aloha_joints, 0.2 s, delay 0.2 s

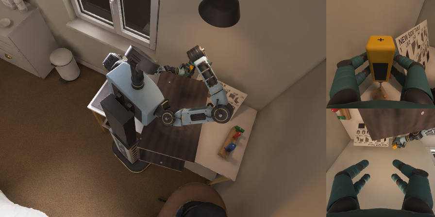R joints 136 49 -85 117 106 -100 -34, 404 -151 1458, 51 0 -86, -22 97 -13, 50, tips 19 -33 131, 19 33 131, -19 34 131, -19 -33 131. L joints 29 9 -48 55 46 2 72, 646 3 977, 82 -51 -28, -53 -85 -1, 34, tips 19 26 130, 19 -25 131, -19 -25 130, -19 26 130. Torso joints 899. Base. Camera -320 -436 2448, 34 23 -91, 69 -72 8
[0.507, 0.150, -0.836, 0.956, 0.804, 0.042, 1.253, 0.31, 0.019, 0.026, 0.130, 0.019, -0.025, 0.131, -0.019, -0.025, 0.130, -0.019, 0.026, 0.130, 2.372, 0.848, -1.486, 2.049, 1.858, -1.737, -0.596, 0.45, 0.019, -0.033, 0.131, 0.019, 0.033, 0.131, -0.019, 0.034, 0.131, -0.019, -0.033, 0.131, 0.899, 0.000, 0.000, 0.000]

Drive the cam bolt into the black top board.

[0.504, 0.150, -0.834, 0.960, 0.802, 0.040, 1.251, 0.18, 0.019, -0.013, 0.112, 0.019, 0.029, 0.086, -0.019, 0.028, 0.086, -0.019, -0.027, 0.087, 2.372, 0.848, -1.486, 2.049, 1.858, -1.737, -0.596, 0.45, 0.019, -0.033, 0.131, 0.019, 0.033, 0.131, -0.019, 0.033, 0.131, -0.019, -0.034, 0.131, 0.899, 0.000, 0.000, 0.000]
